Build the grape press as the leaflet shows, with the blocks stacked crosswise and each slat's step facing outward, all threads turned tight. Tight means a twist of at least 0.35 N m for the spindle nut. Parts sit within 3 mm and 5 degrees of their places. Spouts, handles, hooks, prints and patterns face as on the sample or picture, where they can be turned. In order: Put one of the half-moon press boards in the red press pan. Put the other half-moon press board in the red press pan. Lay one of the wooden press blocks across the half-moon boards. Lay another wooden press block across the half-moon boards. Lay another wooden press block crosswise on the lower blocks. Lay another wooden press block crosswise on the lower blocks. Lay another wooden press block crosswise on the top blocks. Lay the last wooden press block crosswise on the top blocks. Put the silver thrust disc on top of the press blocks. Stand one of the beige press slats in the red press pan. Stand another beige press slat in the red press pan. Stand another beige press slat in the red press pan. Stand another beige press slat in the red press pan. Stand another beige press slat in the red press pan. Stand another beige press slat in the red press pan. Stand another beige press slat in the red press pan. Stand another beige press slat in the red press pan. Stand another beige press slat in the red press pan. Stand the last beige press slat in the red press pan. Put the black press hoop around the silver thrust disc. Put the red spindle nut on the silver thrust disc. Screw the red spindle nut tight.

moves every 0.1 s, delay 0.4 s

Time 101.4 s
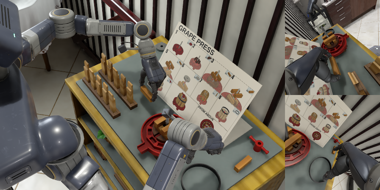C547 R552736412500600500582501558067t515491624i515602625m506544574r490540566l479539560e501724336 L513747484485598491446499584046t515494624i515412626m507455563r490458556l478458551e435696526

L524478465500499499500
L522482468
L516493475
L508509484e510500486
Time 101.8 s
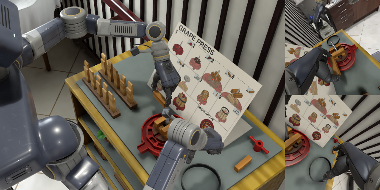C547 R552736412500600500582500558067t515491624i515602625m506544574r490540566l479539560e501724336 L524735468485598490445500584046t515494624i515412626m507455563r490458556l478458551e448690516

L500518491e502506496
L494518495
L493513498
L496505499
